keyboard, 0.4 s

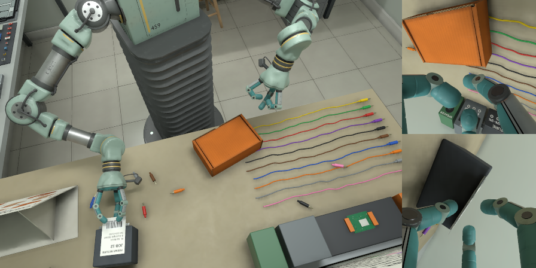R -344 859 181, 10 27 -96, 3 -96 -26, 34, tips 0 -25 147, 22 12 146, -22 13 147. L 158 749 524, -30 90 -32, 58 44 68, 9, tips 0 0 147, 16 -10 108, -16 -9 108. Base. Camera 944, -6 87 49, 100 7 0

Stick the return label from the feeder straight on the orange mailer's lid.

R> f1 s1 x8 thumb 0 5 0 index -4 -2 0 middle 4 -2 0
